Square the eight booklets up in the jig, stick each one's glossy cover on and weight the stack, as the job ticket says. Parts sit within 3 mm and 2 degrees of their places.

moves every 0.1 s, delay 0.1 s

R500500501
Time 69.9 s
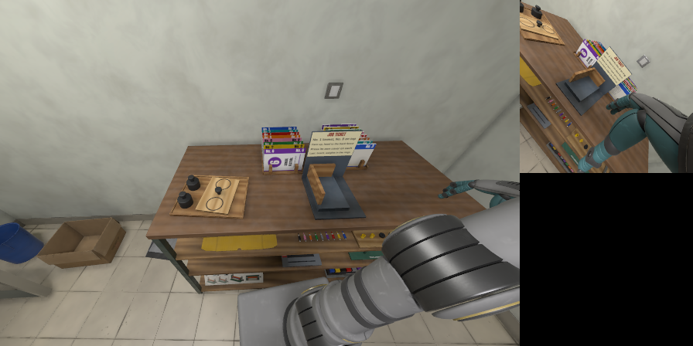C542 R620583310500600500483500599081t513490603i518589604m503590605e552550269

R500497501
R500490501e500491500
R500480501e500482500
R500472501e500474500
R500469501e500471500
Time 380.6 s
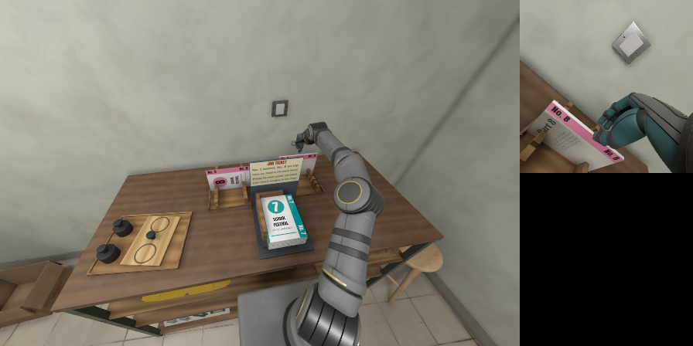C541 R544617432498598518492482598013t513527605i518552606m504552605e555576318

R507515516505493501500
hold
hold
hold
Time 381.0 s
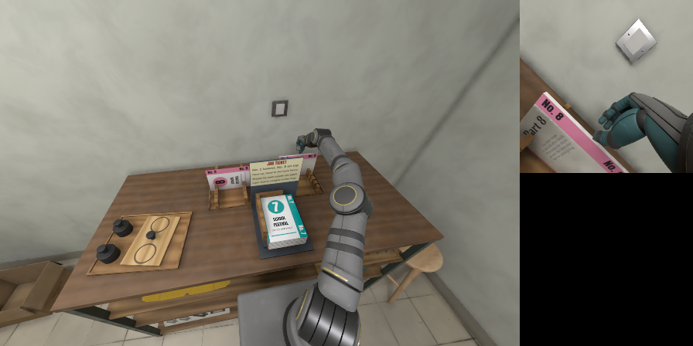C541 R546622437496597523484476596013t513527605i518552606m504552605e556586323

hold
hold
R500508500
R501515500
R501521500
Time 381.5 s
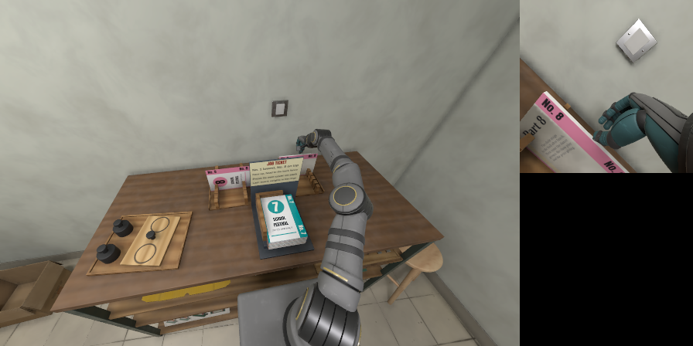C541 R546623437496597524484476596013t513527605i518552606m504552605e556586323

R501522500
R500521500
R500519499
R500513499
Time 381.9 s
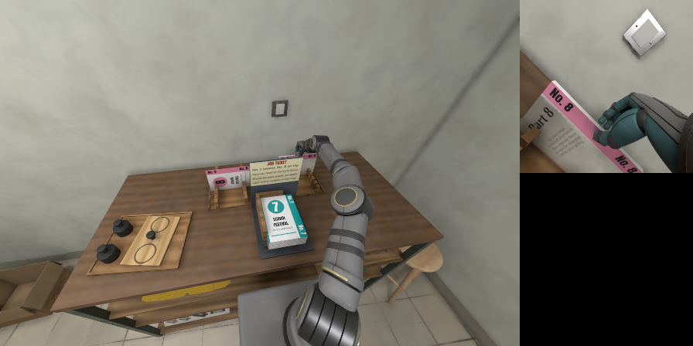C541 R546630437496597524484476596013t513527605i518552606m504552605e557588323

hold
hold
hold
R500500500
hold
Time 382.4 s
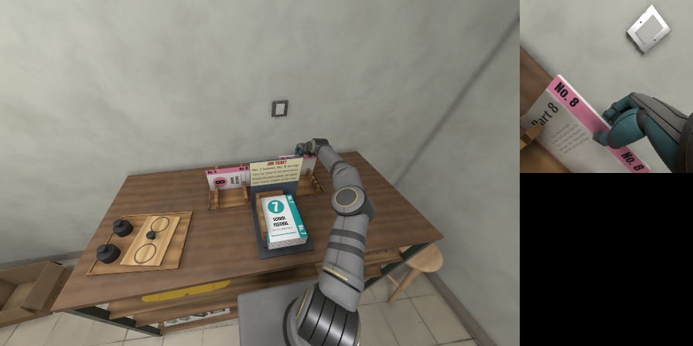C541 R546632437496597523484476596013t513527605i518552606m504552605e558589323

Rt500503500i500496500m500497500
Rt500505500i500494500m500495500
Rt500505500i500494500m500495500
Rt500506500i500494500m500494500
Rt500501500i500498500m500494500
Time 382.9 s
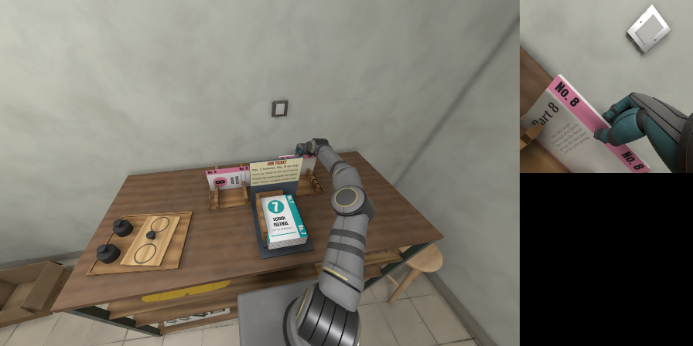C541 R546632437496597523484476596005t513530605i518547606m504548606e558589323

Rt501510496i500493497m500497498
Rt503525488i499484492m500493495
Rt506538477i498476486m501489492
R500498500501500500500t506539475i498474484m501487492
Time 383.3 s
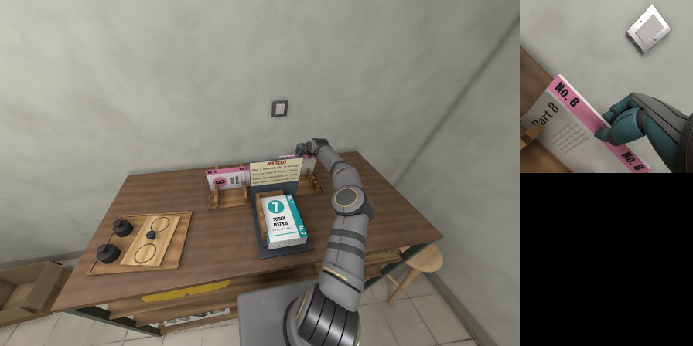C541 R546632437496597523484476596001t512532604i517546605m503546605e558589323

R500489500503500500500i499473484
R500479499507500501500t506537476m499486492
R500464499511500502500
R501454498513500502500
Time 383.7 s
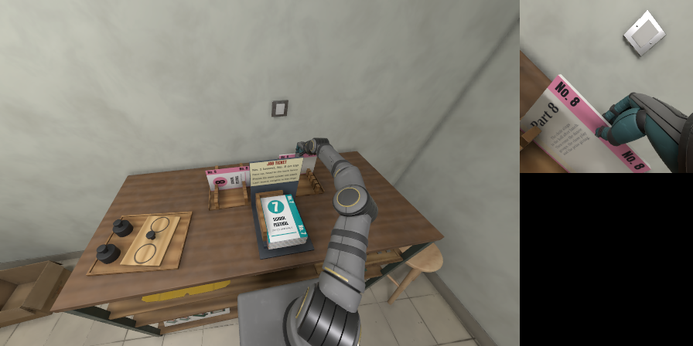C541 R552630437496596527486472595000t513533604i518546605m504546605e562588322

R503452495509501501500
R507458492503503500500
R512467486496506500500e500482489
R519475479490509499500
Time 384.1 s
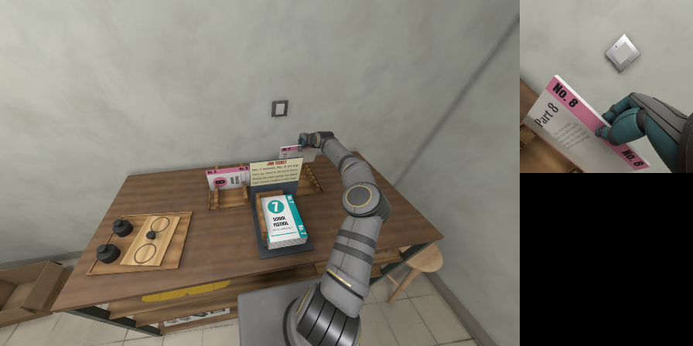C541 R547615436495593535486464592000t513533604i518545605m505546605e561580318

R527482470485513499500
R533487462481516499500
R539492456478519500500
R541495453477521501500
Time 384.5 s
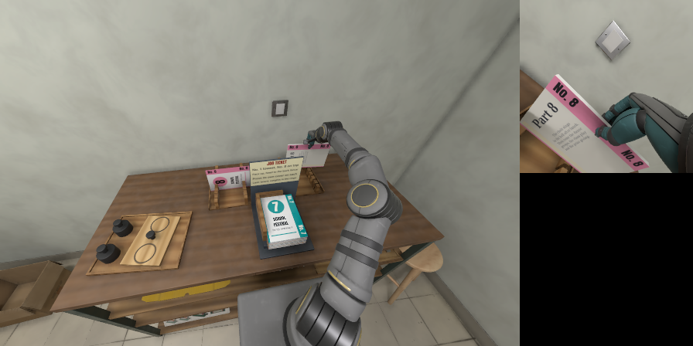C542 R559617427500598520500480598000t513533604i518545605m505546605e562581314

R541497451476522503500
R539499451475522504500
R537501452475521506500
R533503452475521507500
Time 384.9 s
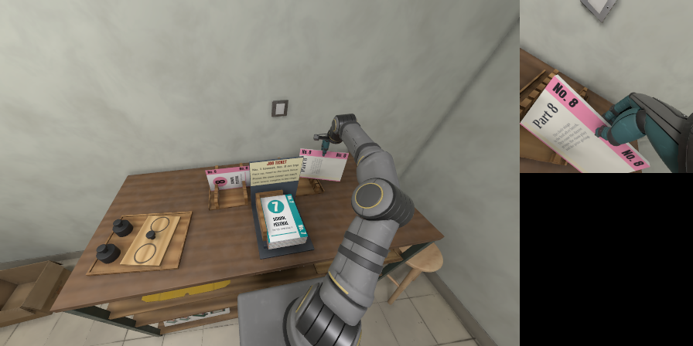C542 R572617411498600495524506597000t513533604i518545605m505546605e562576310

R528504454476521509500
R522505455476521510500
R515506457477521511500e507508503
R507507459477521512500
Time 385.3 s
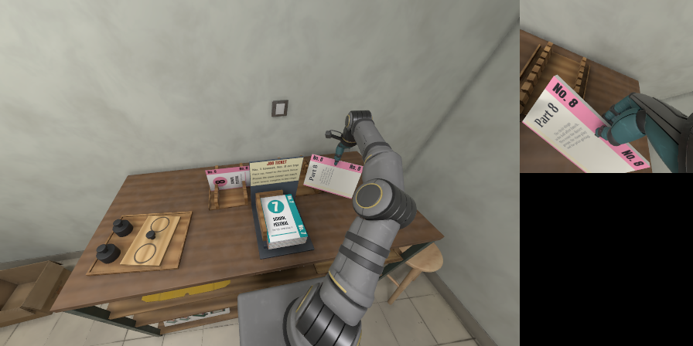C542 R580618396484595472543532584000t513533604i518545605m505546605e562576310

R499508460478521514500
R492509462479521515500
R485511464480521517500
R480512466481521518500
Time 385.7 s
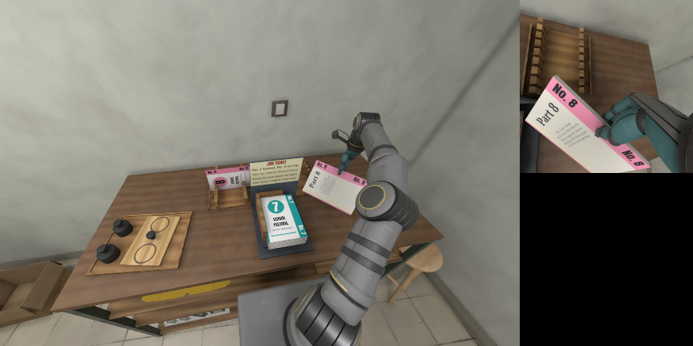C541 R577613382463582457552557563000t513533604i518545605m505546605e563570309

R476514467482521519500
R474515468483520519500
R471518469484520520500
R469520470485521521500
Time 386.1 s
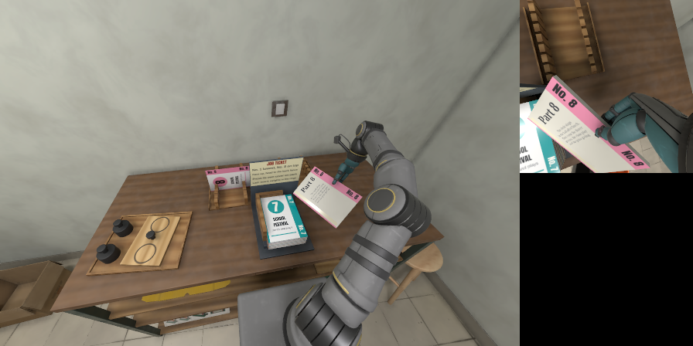C541 R569617371438564454551577539000t513533604i518545605m505546605e566569306

R467522470487521522500
R466523471489521523500e515495474
R465525472490521524500e516496472
R464526473491522524500e515497473
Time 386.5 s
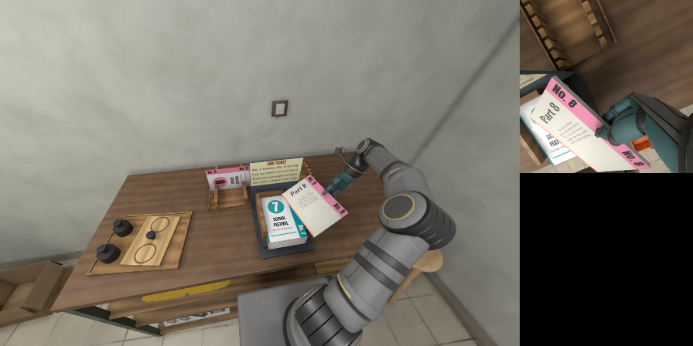C541 R558623362416541463537591517000t513532604i518545605m505546605e569567299

R466525475493520522500e513498475
R469523479495518520500
R475519484497514516500
R482514489498511512500t507537476i498475485m499486492
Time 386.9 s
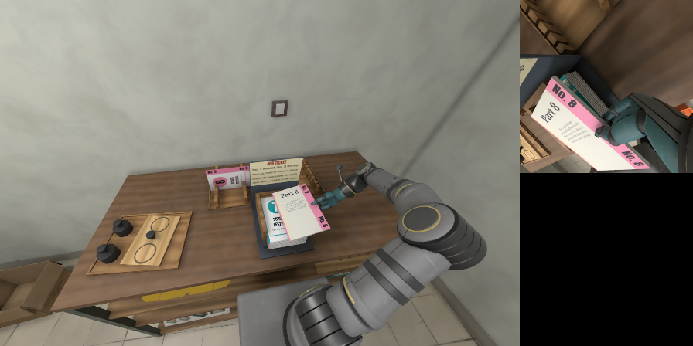C541 R547630355403517480516599503000t513532604i518545605m505546605e574566291

R489508493
hold
hold
Ri498474484m501488493
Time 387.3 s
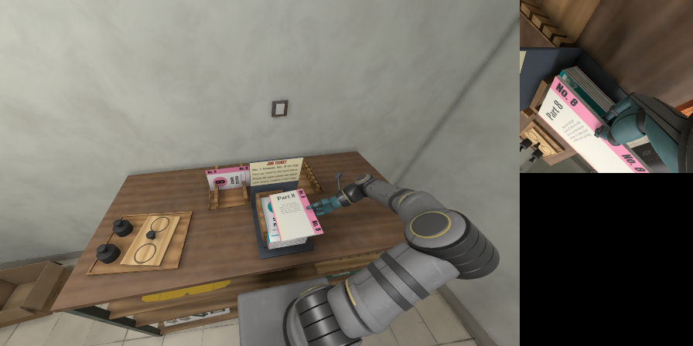C541 R543633353401509487509600501000t513532604i517545605m503545604e575566288

hold
hold
R496505507500501498500t507538475m501489494
R493510513500502496500
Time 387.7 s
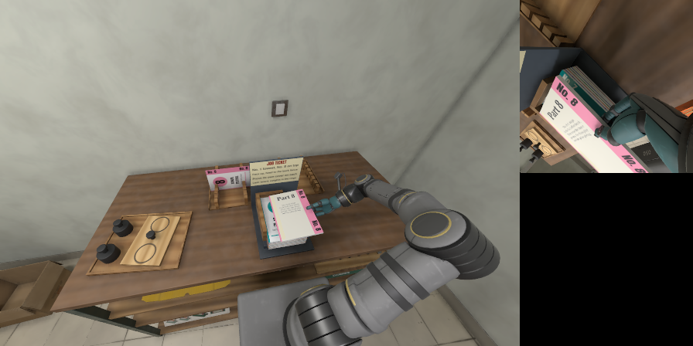C541 R543633353401509488509600501000t513532604i518545605m502545604e575566287

R491515517500503493500
R491517517501503492500t506538475m503491496
R493519512501502490500
R496521507501501490500
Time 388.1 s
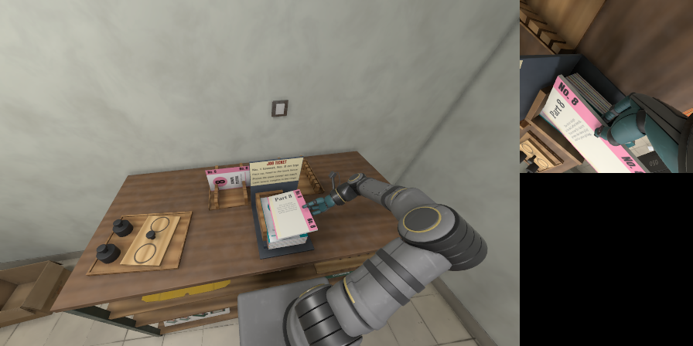C542 R543646359402516491516599501000t514532604i518545605m502545604e576574291

R498521503501501490500t506538475m502489494
R499519501501501491500
R499513500501500493500
hold
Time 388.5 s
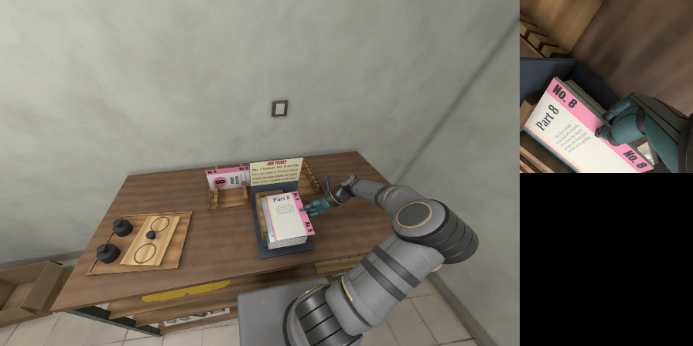C541 R540645359404526491526597502000t513533604i518545605m504546605e572566293

Rt506537476m500487492
hold
R500500501
Rm498485492
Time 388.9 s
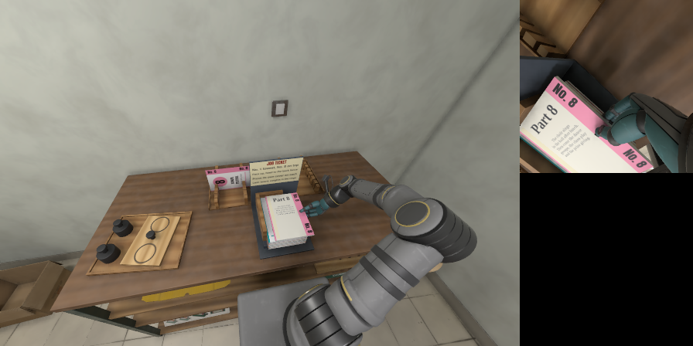C541 R540646359405529491529596503000t514533604i518545605m507546605e572565293

Rt503529485i498479489m497488494
Rt501511496i499492497m499496498
Rt501499500i500501500m503500500
Rt501499500i500501500m502501500
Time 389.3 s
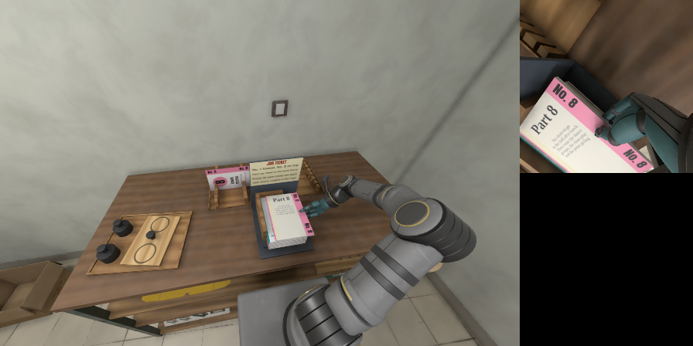C541 R540646359405529491529596503002t513532604i518546606m505547606e572565293

Rt500498500i500501500m502501500
Rt500498499i500501499m501502499
Rt500496500i500504499m501504499
Ri500505499m500504499
